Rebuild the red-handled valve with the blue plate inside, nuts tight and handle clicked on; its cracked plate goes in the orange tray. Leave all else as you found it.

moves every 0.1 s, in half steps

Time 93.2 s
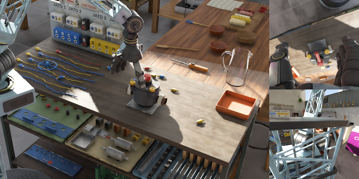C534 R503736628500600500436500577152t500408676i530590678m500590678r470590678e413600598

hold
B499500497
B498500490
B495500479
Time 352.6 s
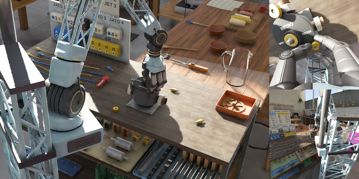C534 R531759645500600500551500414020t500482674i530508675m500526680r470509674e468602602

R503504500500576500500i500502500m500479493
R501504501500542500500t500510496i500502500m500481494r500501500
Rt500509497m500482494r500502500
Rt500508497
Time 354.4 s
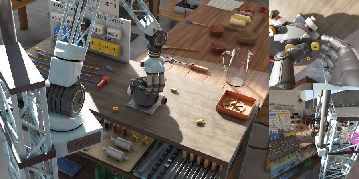C534 R531759645500600500522500403040t500470675i530528678m500533678r470528678e465603605

R469468500500470500500t500496501m500497500
R453466498500442500500
R445468498500418500500t500499500
R438472497499400501500
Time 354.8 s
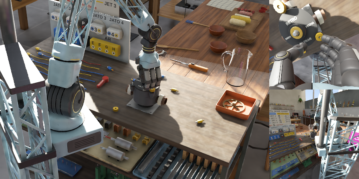C534 R522752644500600500555500417040t500467676i530530678m500530678r470530678e461598596

R436476498499390501500t500501500
R436482498499388501500
R439488498500390500500
R442496498500392503500
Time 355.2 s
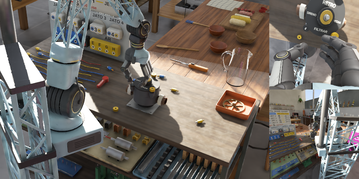C534 R509749644501600500598499479039t500468676i530530678m500530678r470530678e458593586

R445502498500394503500
R448510498499396501500
R449516497500396500500
R452524497500396503500
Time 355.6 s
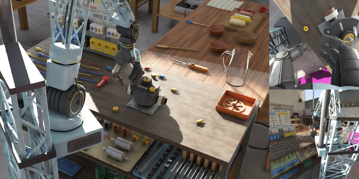C534 R498750643501600500586499551039t500468676i530530678m500530678r470530678e457592581

R459530498500398503500
R465538498499400501500
R467544498500400500500
R470552498501398501500
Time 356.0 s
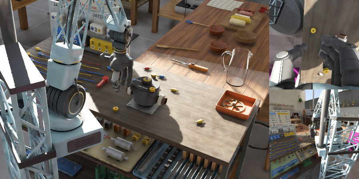C534 R491757643501600500531500595039t500468676i530530678m500530678r470530678e460593584

R477560500501396501500e535520539
R484564498500400500500
R487564498500410500500
R493560499500432500500
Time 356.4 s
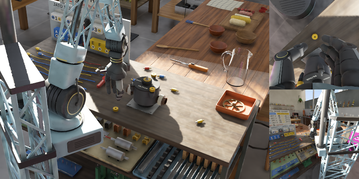C534 R487770643500600500463500593039t500468676i530530678m500530678r470530678e468598593

R496550499501462501500
R497536500500484500500
R499518499500496500500
hold
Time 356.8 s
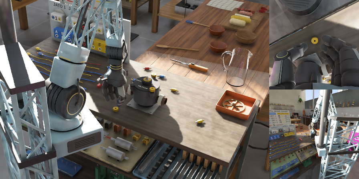C534 R486778642500600500446500584039t500468676i530530678m500530678r470530678e473602599

hold
R501514499
R503532500
R503548500
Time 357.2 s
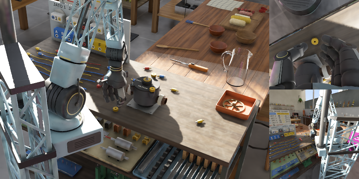C534 R486781642500600500446500584039t500468676i530530678m500530678r470530678e474604602

R501550501t500502500i500499500m500498500r500498500
R499544499t500505500i500495500m500494500r500495500
R499532499t500509500i500492500m500491500r500492500
Rt500505500i500490500m500494500r500495500
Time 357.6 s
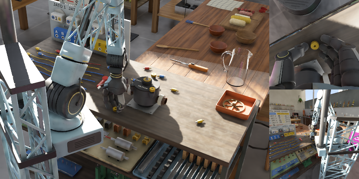C534 R487790642500600500447500585030t500472676i530526678m500525678r470526678e477610611

R500504500t500505500i500495500m500494500r500495500
Rt500501500i500495500m500499500r500495500
R500500500t500507498i500499499m500496498r500497499
Rt500514495i500495498m500492497r500495498
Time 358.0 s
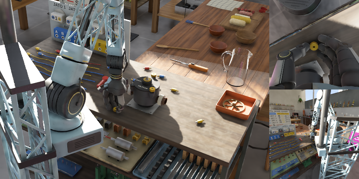C534 R487790642500600500447500584024t500475676i530520678m500522679r470520678e477610611

Rt500519492i500493497m500489496r500493497
Rm500488496
Rt500514495i500495499m500483495r500495499
Rt500511496m500481494
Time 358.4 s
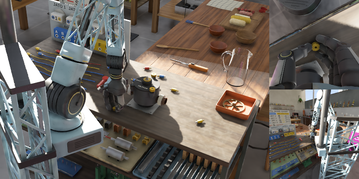C534 R486790642500600500447500584021t500482673i530513675m500526679r470513675e477610611

R500492500m500479494
R500480500t500511496r500498499
R500462500500496500500
R503446500500486500500
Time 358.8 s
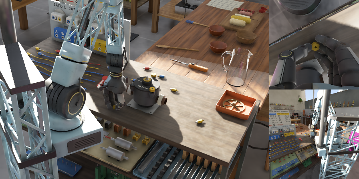C534 R486787642500600500446500584021t500482674i530512675m500526680r470511675e476607608

R506432503500466500500t500512496i500499500m500479493r500499500
R511424506500442500500
R515422510499426501500
R518428513499418501500
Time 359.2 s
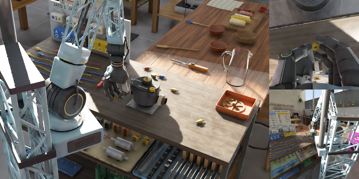C534 R488772644501600500420500560021t500482674i530511675m500526680r470510675e475600592

R520434514499416501500i500499499m500478492
R524440516500416503500
R527442519500416503500
R531444520500418500500
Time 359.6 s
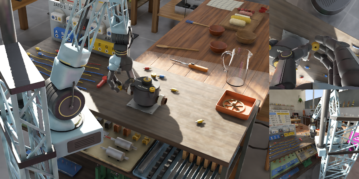C534 R493759647500600500400500505021t500482674i530510674m500526679r470510675e477597580

R534446526500418500500e506494469
R538448527500420500500
R544464530499426501500
R545482532500438500500
